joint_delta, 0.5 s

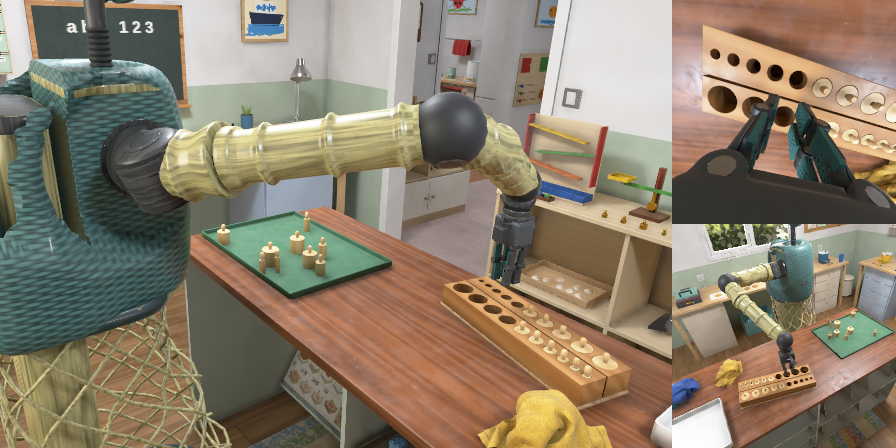R joints 114 53 43 85 -71 -66 34, 794 -485 145, 0 1 -100, -21 -98 -1, 24. Torso joints 696. Base. Camera -284 -1191 727, 57 74 -36, 80 -60 3

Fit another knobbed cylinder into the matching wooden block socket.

R523479499632465523647500 B500500500
